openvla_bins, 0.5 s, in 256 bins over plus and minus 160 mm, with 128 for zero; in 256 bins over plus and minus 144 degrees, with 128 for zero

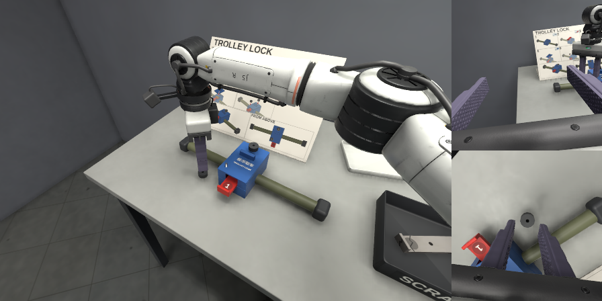R -63 25 539, 0 73 68, -18 -67 72, 39. L -430 -29 319, 54 -52 66, 84 35 -42, 128. Base. Camera 1252, 0 -73 -68

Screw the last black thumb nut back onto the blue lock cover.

126 137 136 128 126 126 77 128 128 128 128 128 128 255 128 128 128
